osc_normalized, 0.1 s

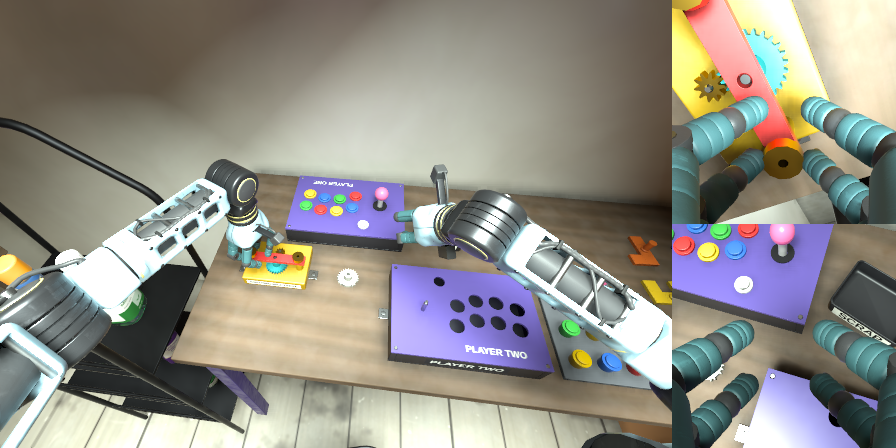R 492 -209 218, 65 4 -76, 6 -100 0, 33, tips 19 -25 131, 19 24 131, -19 24 131, -19 -24 131. L 554 121 82, 0 0 -100, -78 62 0, 18, tips 18 17 131, 19 -17 131, -19 -19 132, -19 19 132. Base. Head -7 50. Camera 130 -10 681, 63 -8 -77, -12 -99 0

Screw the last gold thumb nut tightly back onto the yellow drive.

[0.000, 0.000, 0.000, 0.000, 0.000, 0.000, 0.42, 0.000, 0.000, 0.000, 0.000, 0.000, 0.000, 0.000, 0.000, 0.000, 0.000, 0.000, 0.000, -0.008, 0.024, -0.006, -0.002, 0.002, -0.336, 0.68, 0.000, 0.000, 0.000, 0.000, 0.000, 0.000, 0.000, 0.000, 0.000, 0.000, 0.000, 0.000, 0.000, 0.000, 0.000, 0.000, 0.000]
